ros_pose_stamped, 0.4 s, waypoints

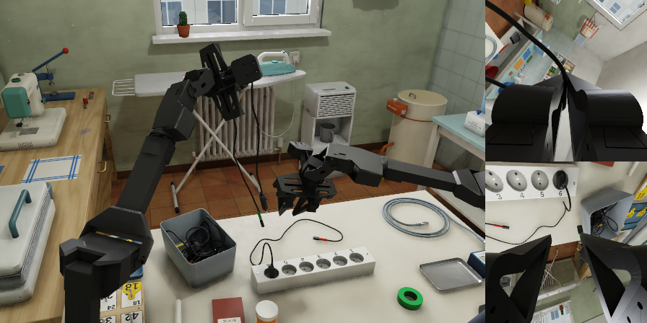R 408 -13 221, 39 25 -88, -3 96 26, 37. L 503 62 531, 59 -80 -9, 44 22 87, 0. Camera -299 346 789, 83 -28 -48, -32 -95 1
right_pose: {position: {x: 0.4078, y: -0.0126, z: 0.2206}, orientation: {x: 0.010, y: 0.970, z: 0.133, w: 0.201}}
right_gripper: {position: 0.0368}
left_pose: {position: {x: 0.5031, y: 0.0620, z: 0.5308}, orientation: {x: 0.622, y: 0.399, z: 0.045, w: 0.672}}
left_gripper: {position: 0.0000}

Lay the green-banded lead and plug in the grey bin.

right_pose: {position: {x: 0.3927, y: 0.0161, z: 0.1730}, orientation: {x: 0.035, y: 0.983, z: 0.032, w: 0.176}}
right_gripper: {position: 0.0371}
left_pose: {position: {x: 0.5214, y: 0.1231, z: 0.5499}, orientation: {x: 0.722, y: 0.191, z: 0.357, w: 0.562}}
